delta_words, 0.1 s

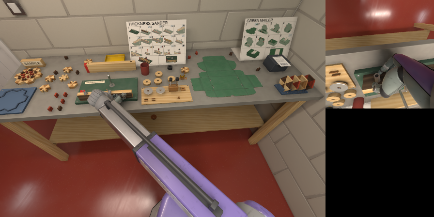R -236 682 605, 51 28 81, -45 89 -3, 12, tips 15 26 122, 15 69 123, 6 36 87, -9 31 78, -18 33 69. Base. Camera 729, 0 80 60, 100 0 0

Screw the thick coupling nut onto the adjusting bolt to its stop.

R right 1 down 2 near 1 tipright 2 open 1t500499500i500500500m500500500r500500500l501500501 B500500500
